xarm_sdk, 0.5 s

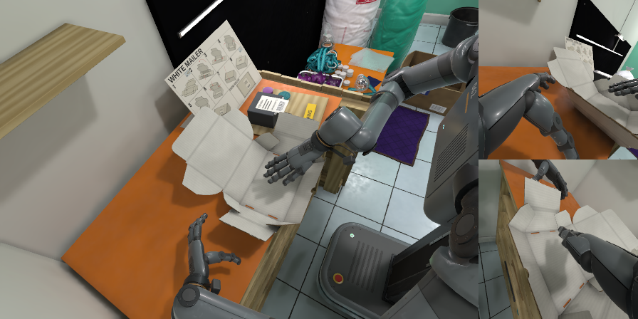R 411 44 941, -1 -3 -100, 81 59 -3, 29, tips 57 103 74, 34 144 95, 6 153 101, -22 144 97. L 533 331 942, -18 -79 -59, -93 33 -15, 96, tips 17 31 110, 31 -124 111, 6 -124 113, -20 -125 109. Camera 290 452 1641, 38 -44 -81, -86 -48 -14
right.set_servo_cartesian([410.5, 43.5, 941.1, -178.5, 0.8, 126.0])
right.set_gripper_position(257)
right.move_thumb(57.4, 103.3, 73.6)
right.move_index(33.5, 144.4, 94.8)
right.move_middle(5.6, 153.2, 101.5)
right.move_ring(-21.8, 143.8, 97.0)
left.set_servo_cartesian([532.9, 330.8, 942.3, -165.3, -52.3, -121.3])
left.set_gripper_position(850)
left.move_thumb(16.8, 30.9, 110.3)
left.move_index(31.1, -123.7, 111.2)
left.move_middle(5.6, -124.3, 113.2)
left.move_ring(-19.9, -125.0, 109.0)

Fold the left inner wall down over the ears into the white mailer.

right.set_servo_cartesian([384.7, 61.1, 939.0, -179.9, 0.4, 112.0])
right.move_index(33.4, 144.3, 95.2)
right.move_middle(5.6, 153.1, 101.5)
right.move_ring(-21.8, 144.0, 96.6)
left.set_servo_cartesian([579.0, 316.1, 930.8, -177.8, -69.7, -102.8])
left.move_thumb(16.9, 31.2, 110.1)
left.move_index(31.2, -123.3, 112.0)
left.move_middle(5.6, -124.5, 113.1)
left.move_ring(-19.5, -125.0, 109.1)
